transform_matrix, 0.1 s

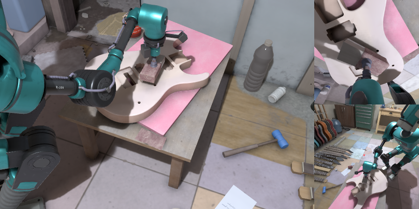R 592 40 418, 0 -1 -100, 0 -100 1, 0. Camera 270 -629 1097, 29 57 -76, 91 -42 3
matrix: 1.000 0.000 -0.004 0.592 0.000 -1.000 -0.006 0.040 -0.004 0.006 -1.000 0.418; gripper: 0.000

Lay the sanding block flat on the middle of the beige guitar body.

matrix: 1.000 0.001 -0.002 0.593 0.001 -1.000 0.000 0.072 -0.002 0.000 -1.000 0.402
